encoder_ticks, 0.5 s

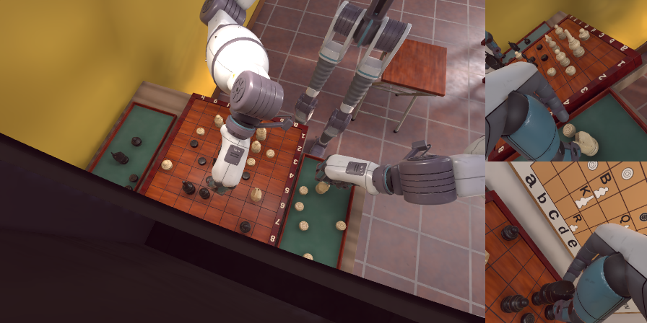R joints 52 27 -46 100 13 -84 17, 761 -138 166, 13 -39 -91, 95 32 0, 14, tips 21 35 153, 23 84 154, 9 54 83. L joints 78 53 -91 104 97 -45 -42, 586 131 108, 0 0 -100, -12 99 0, 21, tips 22 -29 154, 22 -87 155, 9 -54 92. Torso joints 554. Base. Camera 890 30 754, -31 -21 -93, -53 85 -1
2637,2355,1530,3182,2196,1090,2242,14,21,35,153,23,84,154,9,54,83,2940,2649,1017,3231,3153,1534,1567,21,22,-29,154,22,-87,155,9,-54,92,554,0,0,2048

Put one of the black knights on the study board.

2598,2309,1488,3163,2123,1101,2297,0,21,38,152,23,82,154,9,54,84,2941,2649,1017,3232,3153,1534,1569,21,21,-29,154,22,-87,155,9,-54,92,553,0,0,2048
